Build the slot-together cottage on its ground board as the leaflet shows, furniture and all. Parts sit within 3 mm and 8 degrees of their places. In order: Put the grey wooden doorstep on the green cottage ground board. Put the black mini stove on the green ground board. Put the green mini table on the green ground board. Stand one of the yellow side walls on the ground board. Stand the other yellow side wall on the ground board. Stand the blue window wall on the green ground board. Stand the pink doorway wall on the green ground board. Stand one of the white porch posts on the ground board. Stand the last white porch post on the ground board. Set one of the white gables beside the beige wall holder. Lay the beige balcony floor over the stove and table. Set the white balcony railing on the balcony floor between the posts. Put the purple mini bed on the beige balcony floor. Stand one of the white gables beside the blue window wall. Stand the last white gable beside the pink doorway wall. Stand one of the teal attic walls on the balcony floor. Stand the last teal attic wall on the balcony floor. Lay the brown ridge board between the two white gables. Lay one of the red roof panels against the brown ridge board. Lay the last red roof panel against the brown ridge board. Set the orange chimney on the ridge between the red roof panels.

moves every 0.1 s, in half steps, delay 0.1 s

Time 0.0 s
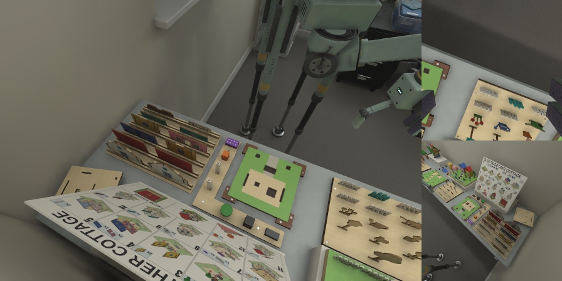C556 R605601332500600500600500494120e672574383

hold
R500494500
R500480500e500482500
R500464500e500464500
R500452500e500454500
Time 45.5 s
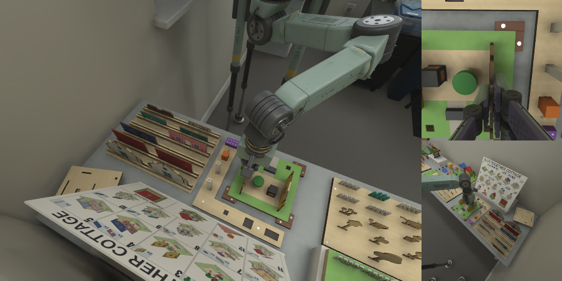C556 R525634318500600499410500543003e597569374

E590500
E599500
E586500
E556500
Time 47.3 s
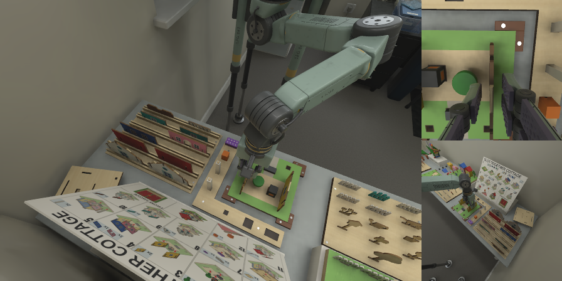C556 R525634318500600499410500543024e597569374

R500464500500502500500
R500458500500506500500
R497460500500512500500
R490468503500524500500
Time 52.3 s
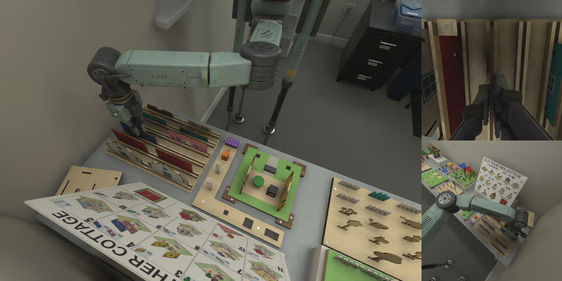C556 R436636357499600499544501590003e527576361

hold
R499490498
R499472498
R508456494
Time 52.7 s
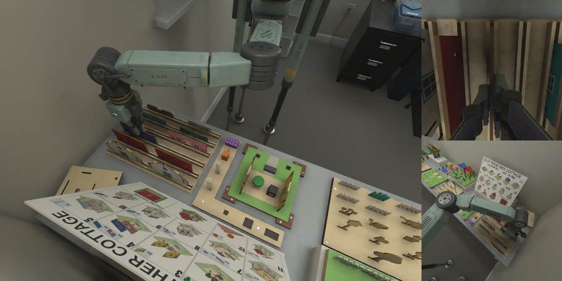C556 R436635357499600500543501590003e527575361

R526448484500500500500
R550454470
R573462456
R588472446
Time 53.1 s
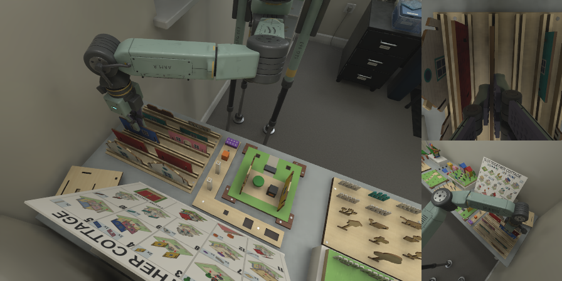C556 R443625353499600499543501590003e535571360

R594476444
R594480444
R593480443
R591480444
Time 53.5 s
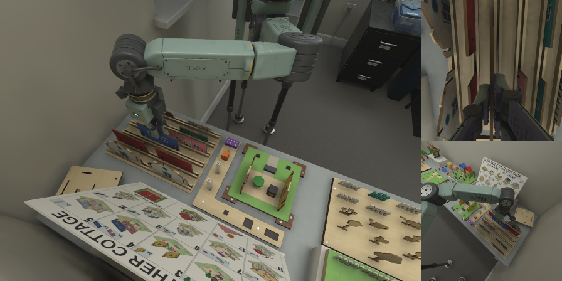C556 R462620341499600499543501590003e553569360

R591480444
R593480443
R591480441
R590482442
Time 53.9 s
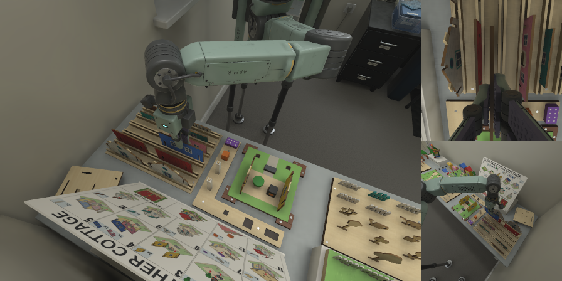C556 R481616329499600500543501590003e567569362

R591486441
R591492444
R595496446
R599498450
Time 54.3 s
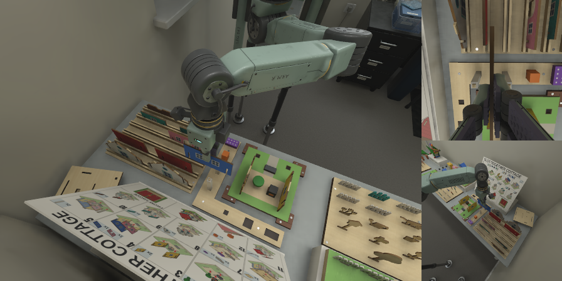C556 R501613317499600500543501590003e578569365

R601500453
R600500455
R597500457
R585500462
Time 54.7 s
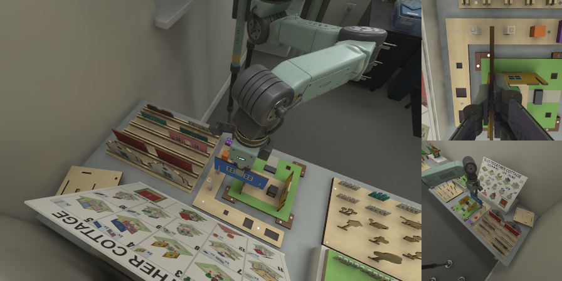C556 R522613307499600500543501590003e588571368

R567500471
R542506481
R519514492
R504514499
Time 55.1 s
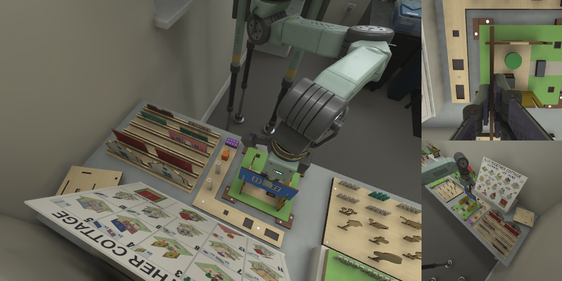C556 R534614302499600500543501590003e591572370

hold
hold
hold
R499508498503500500500
R497514500
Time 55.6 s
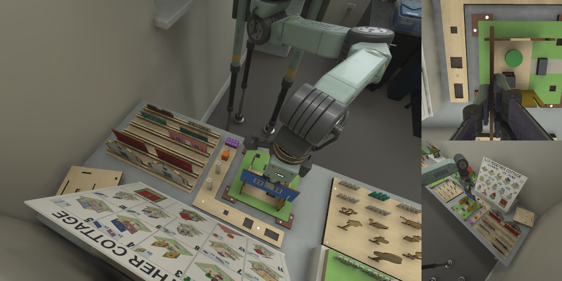C556 R534615302499600500543501590003e591573370

R498516501
R500514500
R500516500
R500520500
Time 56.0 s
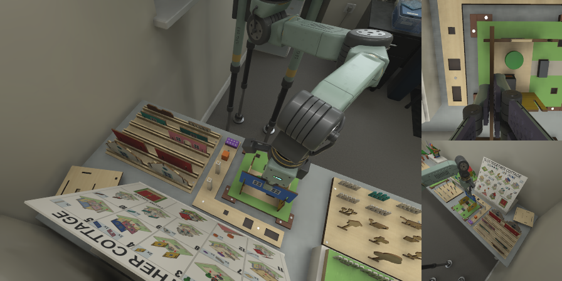C556 R534619302499600501543500590003e592574369

R500524500
R500524500
R500524500
R500520500
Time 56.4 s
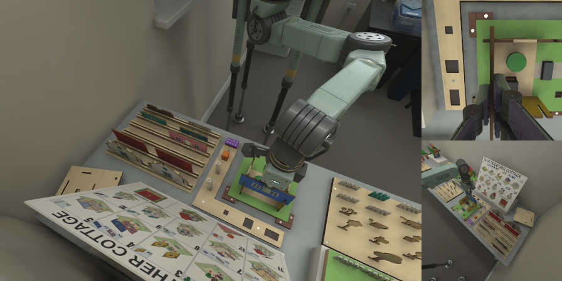C556 R534623302499600501543500590003e593577369

R500516500
R500514500
R500514500
R500514500
